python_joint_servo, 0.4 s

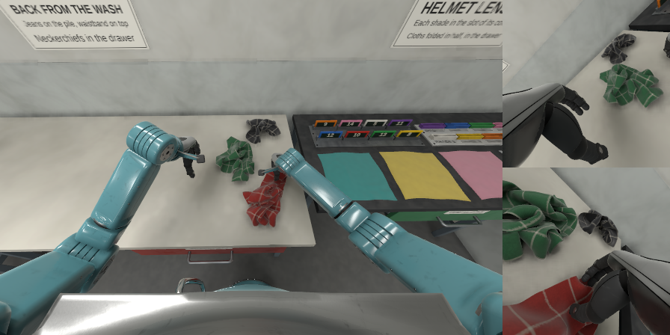R joints 36 11 -44 75 5 -64 43, 557 -102 835, 0 0 -100, 100 -1 0, 44, tips 15 18 124, 21 78 125, 4 78 125. L joints 29 22 -26 119 13 -98 34, 479 186 993, 1 0 -100, -100 -4 0, 69, tips 15 -5 124, 21 -89 125, 4 -90 125. Torso joints 385. Base. Head 0 52. Camera 118 0 1434, 62 0 -79, 0 -100 0
right.servo_j([0.637, 0.187, -0.770, 1.306, 0.087, -1.121, 0.753])
right.gripper.move(0.044)
right.move_thumb(0.015, 0.018, 0.124)
right.move_index(0.021, 0.078, 0.125)
right.move_middle(0.004, 0.078, 0.125)
left.servo_j([0.500, 0.387, -0.451, 2.079, 0.220, -1.710, 0.602])
left.gripper.move(0.069)
left.move_thumb(0.015, -0.005, 0.124)
left.move_index(0.021, -0.089, 0.125)
left.move_middle(0.004, -0.090, 0.125)
torso.move(0.385)
base.move(0.000, 0.000, 0.000)
head.move(0.000, 0.908)

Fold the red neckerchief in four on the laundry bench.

right.servo_j([0.633, 0.186, -0.772, 1.293, 0.085, -1.110, 0.754])
right.gripper.move(0.001)
right.move_thumb(0.017, 0.045, 0.119)
right.move_index(0.021, 0.060, 0.123)
right.move_middle(0.004, 0.064, 0.123)
left.move_thumb(0.015, -0.004, 0.124)
